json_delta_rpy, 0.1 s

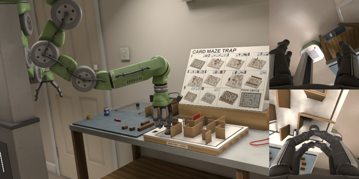R 359 -393 63, 2 1 -100, -96 -27 -2, 0, tips 18 -6 145, 18 5 144, -18 7 145, -18 -7 145. L 341 467 137, 0 0 -100, 83 -55 0, 126, tips 18 74 147, 18 -74 147, -18 -74 147, -18 74 147. Base. Camera -624 -1189 462, 71 68 -18, 68 -73 -10

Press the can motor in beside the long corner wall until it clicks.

{"right": {"position": {"x": 0.0, "y": 0.0, "z": -1.2}}}
